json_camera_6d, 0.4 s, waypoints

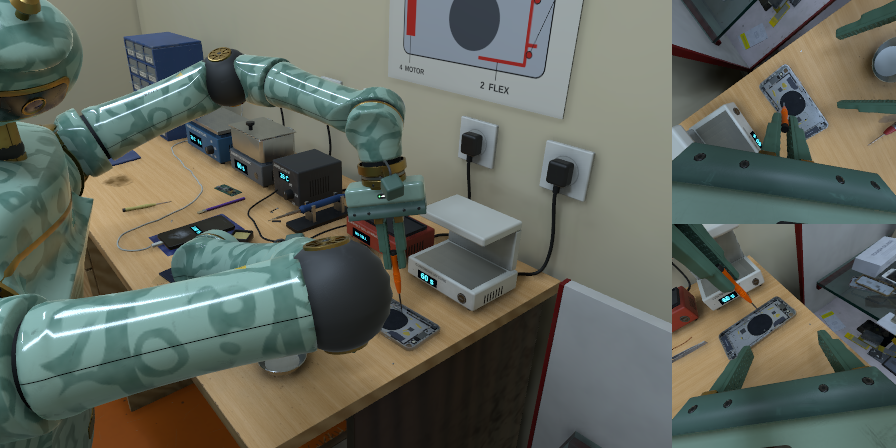R 9 138 776, 81 41 41, 21 44 -87, 90. L 88 53 819, 16 94 29, -97 10 21, 10. Base. Camera 529, -2 -89 -46
{"right": {"position": [0.009, 0.138, 0.776], "rotation": [0.542, -0.795, -0.272, 0.214, 0.444, -0.870], "gripper": 0.090}, "left": {"position": [0.088, 0.053, 0.819], "rotation": [-0.165, 0.318, -0.933, -0.974, 0.099, 0.206], "gripper": 0.010}, "base": [0.000, 0.000, 0.000]}

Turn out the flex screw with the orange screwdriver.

{"right": {"position": [0.010, 0.138, 0.777], "rotation": [0.546, -0.793, -0.270, 0.213, 0.443, -0.871], "gripper": 0.090}, "left": {"position": [0.134, 0.070, 0.793], "rotation": [-0.757, 0.315, -0.573, -0.653, -0.313, 0.690], "gripper": 0.001}, "base": [0.000, 0.000, 0.001]}
